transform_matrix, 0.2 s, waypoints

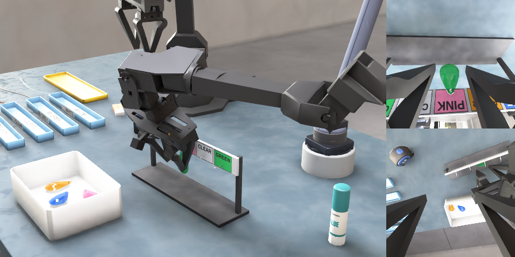R 322 -148 1052, 0 -3 -100, 7 100 -3, 66. L 312 -41 875, -39 -16 -90, 20 -97 9, 41. Camera 691 732 1292, -44 -81 -38, -88 48 -1
right matrix: -0.998 0.069 0.002 0.322 0.069 0.997 -0.030 -0.148 -0.004 -0.030 -1.000 1.052; gripper: 0.066
left matrix: 0.897 0.204 -0.393 0.312 0.150 -0.975 -0.165 -0.041 -0.416 0.089 -0.905 0.875; gripper: 0.041

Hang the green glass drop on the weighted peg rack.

right matrix: -0.998 0.069 0.001 0.321 0.069 0.997 -0.029 -0.148 -0.003 -0.029 -1.000 1.052
left matrix: 0.894 0.200 -0.401 0.299 0.151 -0.977 -0.151 -0.046 -0.422 0.075 -0.904 0.864
